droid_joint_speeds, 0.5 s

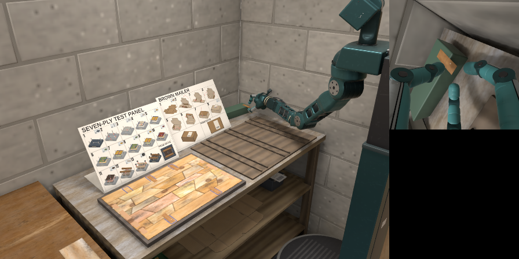R joints 27 38 53 -74 17 -108, 750 -272 62, 80 -18 -57, -57 7 -82, 34, tips 0 -25 152, 22 13 152, -22 13 153. Torso joints 581. Base. Camera -461 1303 867, 67 -60 -44, -68 -73 -3

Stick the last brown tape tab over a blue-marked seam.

[0.01, 0.03, -0.09, 0.15, 0.04, -0.16, 0.77, 0.000, 0.000, 0.000, 0.000, 0.000, 0.000, 0.000, 0.000, 0.000, -0.001, 0.000, 0.000, 0.000]
